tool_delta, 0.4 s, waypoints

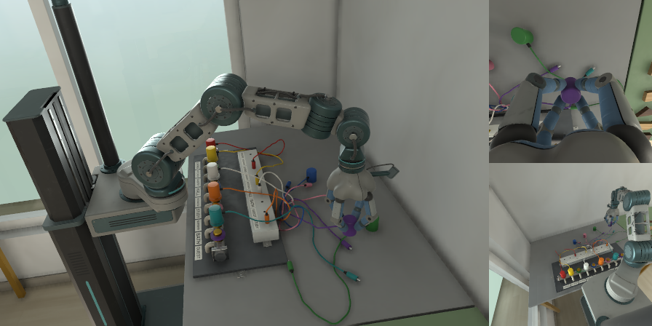R 200 655 762, 1 100 0, -71 0 -71, 27, tips 0 -23 156, 24 0 157, 0 23 157, -22 0 157. Base. Camera 782, -5 52 85, 100 10 0

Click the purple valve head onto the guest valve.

R444538452500499435485t500531481i455500465m500453462r546500463 B500500500
